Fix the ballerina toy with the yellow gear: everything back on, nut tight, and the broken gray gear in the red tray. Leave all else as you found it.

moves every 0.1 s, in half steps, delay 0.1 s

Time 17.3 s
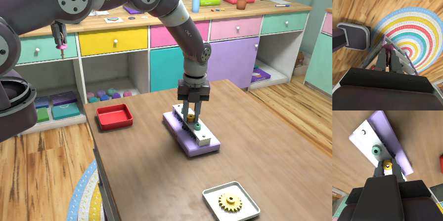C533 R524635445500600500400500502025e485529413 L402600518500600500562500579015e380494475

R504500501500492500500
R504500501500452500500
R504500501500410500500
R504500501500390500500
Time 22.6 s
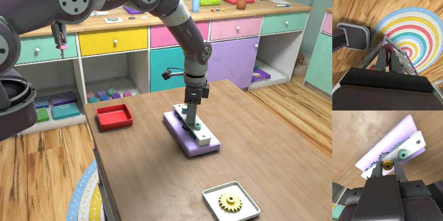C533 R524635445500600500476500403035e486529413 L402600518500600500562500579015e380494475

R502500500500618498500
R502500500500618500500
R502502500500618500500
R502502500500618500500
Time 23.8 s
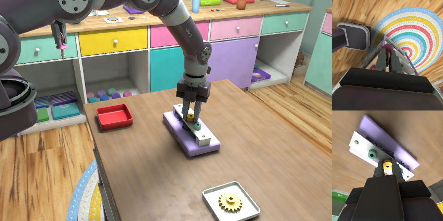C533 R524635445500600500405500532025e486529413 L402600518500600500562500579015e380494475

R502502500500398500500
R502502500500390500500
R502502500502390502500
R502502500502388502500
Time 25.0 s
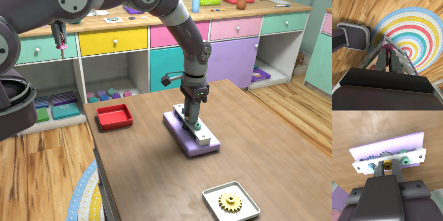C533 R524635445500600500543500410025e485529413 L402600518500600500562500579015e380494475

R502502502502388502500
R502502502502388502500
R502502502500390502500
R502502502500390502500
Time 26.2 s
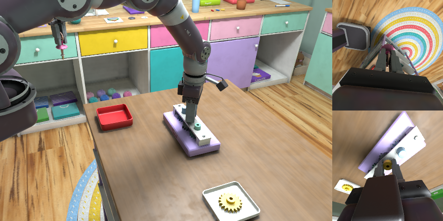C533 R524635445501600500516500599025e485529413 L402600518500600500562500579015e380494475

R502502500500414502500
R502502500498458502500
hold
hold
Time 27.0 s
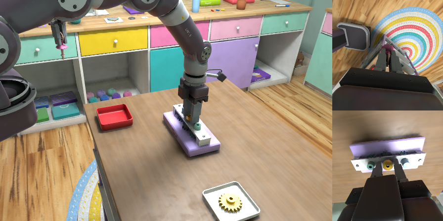C533 R524635445500600500457500590035e485529413 L402600518500600500562500579015e380494475

R502500500500510500500
R502500500500550500500
R502502500498594500500
R502502500498614500500
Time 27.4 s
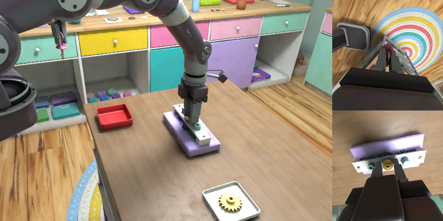C533 R524634445500600500473500596035e485529413 L402600518500600500562500579015e380494475

R502502500500616500500
R502500500500616500500
R502500500498618500500
R502502500498618500500
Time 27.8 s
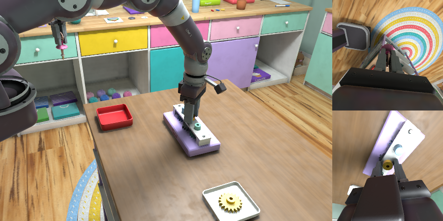C533 R524635445500600500556500583035e485529413 L402600518500600500562500579015e380494475

R502502500498618500500
R502502500498616500500
R502502502500616500500
R500502500500618500500
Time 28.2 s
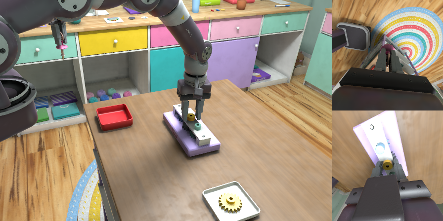C533 R524635445500600500600500508035e485529413 L402600518500600500562500579015e380494475

R502500500498618500500
R502500500498618500500
R502502500500618500500
R502502500500618500500
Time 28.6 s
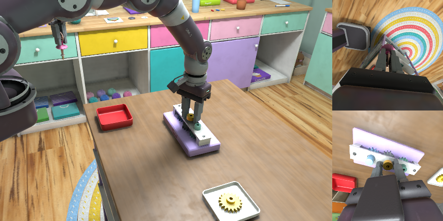C533 R524634445500600500569500427035e485529413 L402600518500600500562500579015e380494475

R502502500500616500500
R502502500498618500500
R502502500498618500500
R502500500500616500500
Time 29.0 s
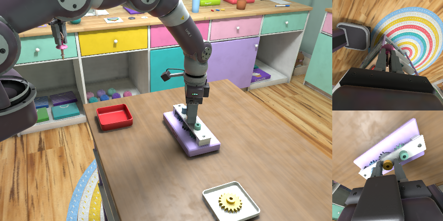C533 R524635445500600500486500401035e485529413 L402600518500600500562500579015e380494475

R502500502500616498500
R502502500500618500500
R502502500500618500500
R502502500500618500500
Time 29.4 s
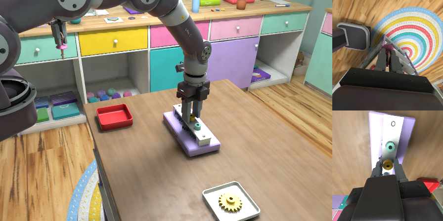C533 R524635445500600500414500448035e485529413 L402600518500600500562500579015e380494475

R502502500498612500500
R502500500498582500500
R502500500500550498465
R502502500500522498500
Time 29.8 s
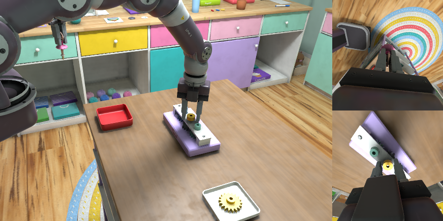C533 R524634445500600500403500524035e485529413 L402600518500600500562500579015e380494475

R502502500500506500500
hold
R502502500500492500500
R502502500500452502500
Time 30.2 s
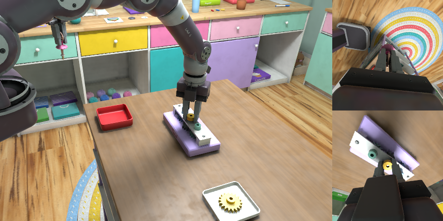C533 R524634445501600500406501534025e485529413 L402600518500600500562500579015e380494475

R502502500500410502500
R502502500500392502500
R502502500500390502500
R502502502500388502500
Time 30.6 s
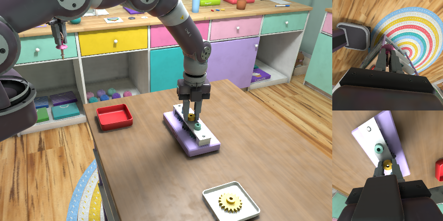C533 R524634445501600500402501479025e485529413 L402600518500600500562500579015e380494475

R502502500500390502500e503494504 Le498502502
R502502500500388502500
R502502500500388502500
R502502500500390502500
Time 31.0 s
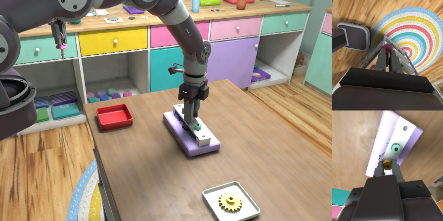C533 R524634445501600500451501413025e485528413 L402600518500600500562500579015e380494475

R502502500500390502500
R502502500500388502500
R502502500500388502500
R502502500500390502500
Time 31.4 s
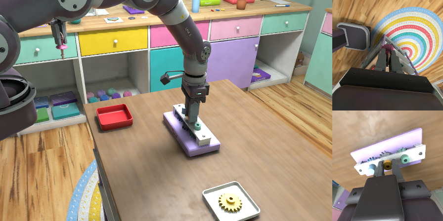C533 R524634445501600500533500406025e485528413 L402600518500600500562500579015e380494475

R502502500500390502500
R502502500498388502500
R502502500498390502500
R502502500500390502500
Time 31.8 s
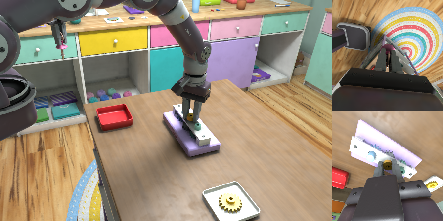C533 R524634445501600500593500462025e485528413 L402600518500600500562500579015e380494475

R502502500500388502500
R502502500500388502500
R502502500500388502500
R502502500500390502500
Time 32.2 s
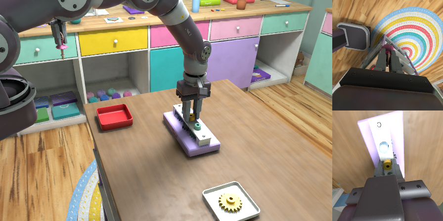C533 R524634445501600500590500544025e485529413 L402600518500600500562500579015e380494475

R502502500500390502500
R502502500500388502500
R502502500500388502500
R502502500500390502500
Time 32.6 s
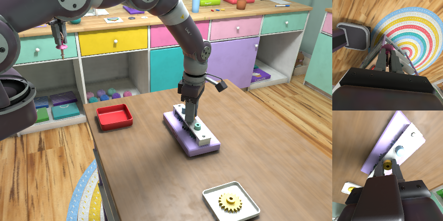C533 R524634445501600500526500596025e485529413 L402600518500600500562500579015e380494475

R502502500500398502500
R502502500500434502500
hold
hold
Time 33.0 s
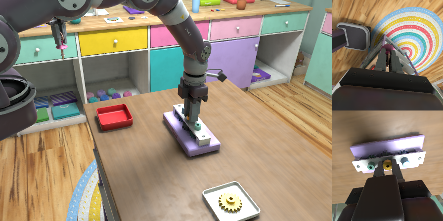C533 R524634445501600500459500591025e485529413 L402600518500600500562500579015e380494475

hold
R502502500500500500510
hold
hold
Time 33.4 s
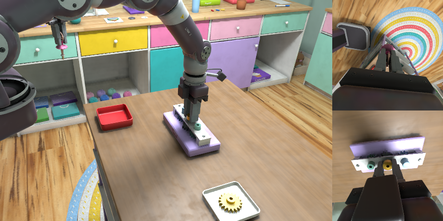C533 R524634445501600500457500590035e485528413 L402600518500600500562500579015e380494475

hold
R502500500500528502500
R502500500500574502500
R502502500498606500500
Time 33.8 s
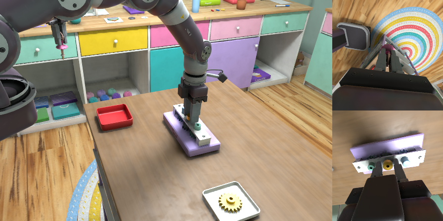C533 R524634445500600500472500596035e485528413 L402600518500600500562500579015e380494475

R502502500498616500500
R502502502500616500500
R502502500500618500500
R502500500498618500500
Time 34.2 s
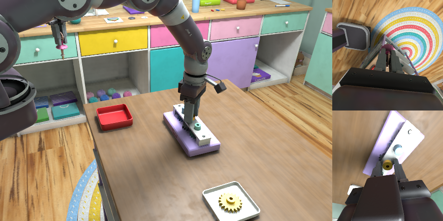C533 R524634445500600500556500583035e485529413 L402600518500600500562500579015e380494475

R502500500498616500500
R502502500498618500500
R502502500498618500500
R502502500500616500500
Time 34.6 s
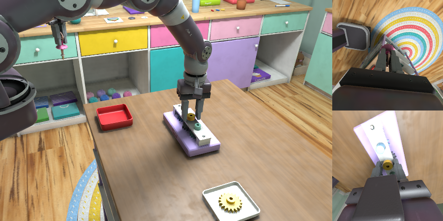C533 R524634445500600500600500507035e485529413 L402600518500600500562500579015e380494475

R502502500500616500500
R502502500498616500500
R502500500498618500500
R502500500500618500500
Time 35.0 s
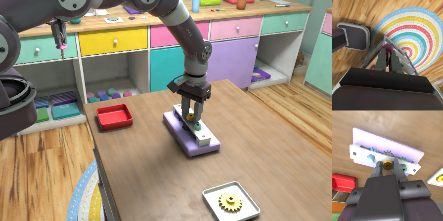C533 R524634445500600500569500428035e485529413 L402600518500600500562500579015e380494475

R502502500500618500500
R502502500500616500500
R502502500500618500500
R502502500498618500500
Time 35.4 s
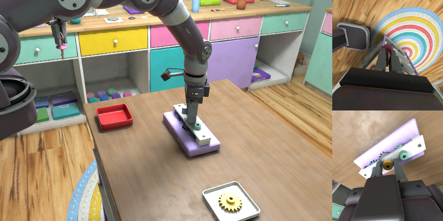C533 R524634445500600500486500401035e485529413 L402600518500600500562500579015e380494475

R502502500498616500500
R502500502500604500500
R502500502500584500500
R502502500500554500465
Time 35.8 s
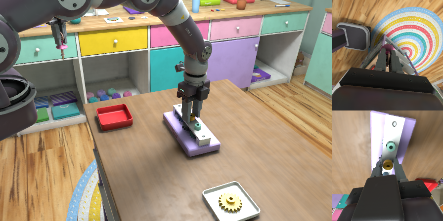C533 R524634445500600500418500443035e485529413 L402600518500600500562500579015e380494475

R502502500500524500500
hold
hold
R502502500500474500500
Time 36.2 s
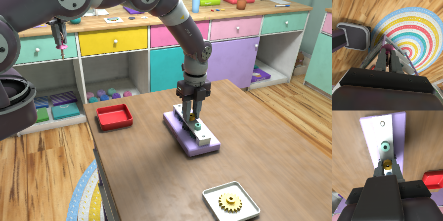C533 R524634445500600500409500458026e485529413 L402600518500600500562500579015e380494475

R502502500500428500500
R502502500500398500500
R502502500502390500500
R504502499502388500500
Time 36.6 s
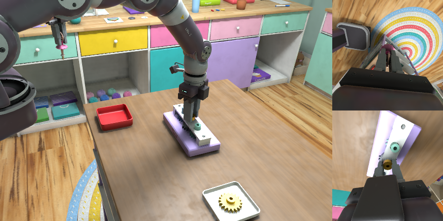C533 R524634445500600500446500416026e485529413 L402600518500600500562500579015e380494475

R504502499500388502500
R504502499500386502500
R504502501502386502500
R502502502502388502500
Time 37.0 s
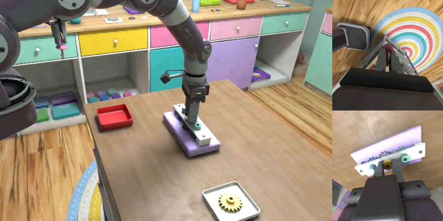C533 R524634445500600500529500404026e485529413 L402600518500600500562500579015e380494475

R502502502502388502500
R502502502502388502500
R502502502502388502500
R502502502502388502500
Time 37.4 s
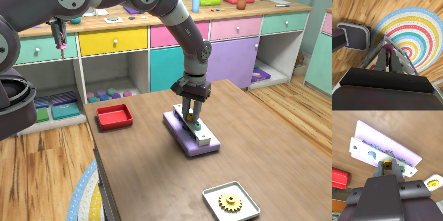C533 R524634445500600500591500459025e485529413 L402600518500600500562500579015e380494475

R502502502502388502500
R502502502500388502500
R502502502500388502500
R502502502500388502500
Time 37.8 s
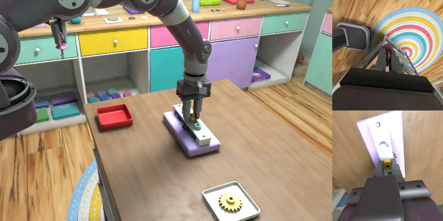C533 R524634445501600500591500542025e485529413 L402600518500600500562500579015e380494475

R502502502500386502500
R502502502500386502500
R502502500500386502500
R502502500500388502500
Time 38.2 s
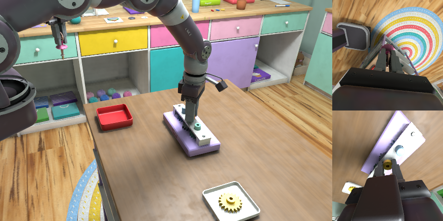C533 R524634445501600500528500596025e485529413 L402600518500600500562500579015e380494475

R500502500500388502500
R500502500500414502500
R500502500500458502500
hold
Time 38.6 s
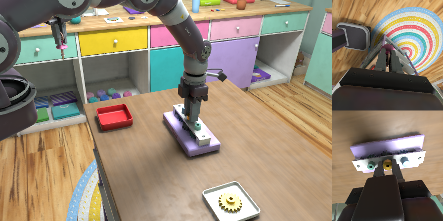C533 R524634445501600500459501591025e485529413 L402600518500600500562500579015e380494475

hold
R502502500500500502510
hold
hold
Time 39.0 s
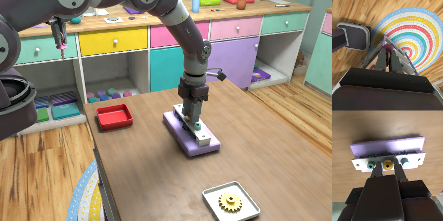C533 R524634445500600500457500590035e485529413 L402600518500600500562500579015e380494475

R502500500
R502500500500510500500
R502500500500550500500
R502502500500594500500
R502502500500614500500
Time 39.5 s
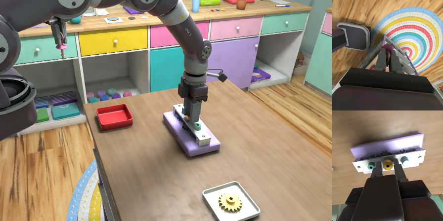C533 R524634445500600500482500598035e485529413 L402600518500600500562500579015e380494475

R502502500498616500500
R502502500498618500500
R502502500498618500500
R502500500500616500500
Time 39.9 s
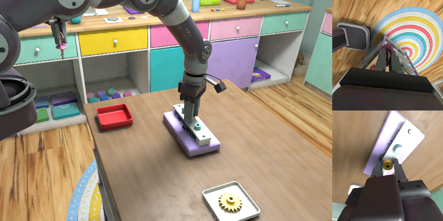C533 R524634445500600500556500583035e485529413 L402600518500600500562500579015e380494475

R502500500500616500500
R502502500498618500500
R502502500498616500500
R502502502498616500500
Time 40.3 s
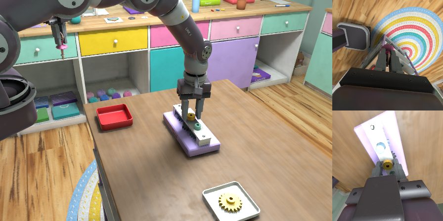C533 R524634445500600500600500507035e485529413 L402600518500600500562500579015e380494475

R502502500500618500500
R502502500500616500500
R502500500500618500500 L502500500
R502502500498618500500
